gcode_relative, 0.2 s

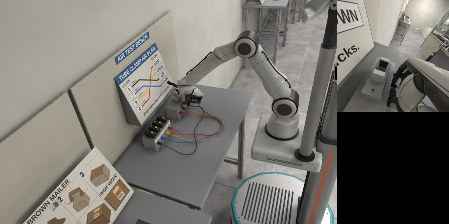R 643 -124 40, 26 1 -97, -18 -98 -6, 5, tips 22 48 154, 26 85 156, 10 63 92, -14 60 81, -31 58 74. Base. Camera 27 1228 1122, 39 -70 -60, -91 -40 -13

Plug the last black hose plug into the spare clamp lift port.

G91 G1 X-0.3 Y0.3 Z0.3 A0.0 B0.0 C0.0 S19.0
M100 (thumb) 1.6 -2.5 0.6
M100 (index) -1.4 2.7 -1.5
M100 (middle) -1.0 -0.1 4.5
M100 (ring) 0.1 -2.0 4.7
M100 (little) 0.6 -1.8 4.4
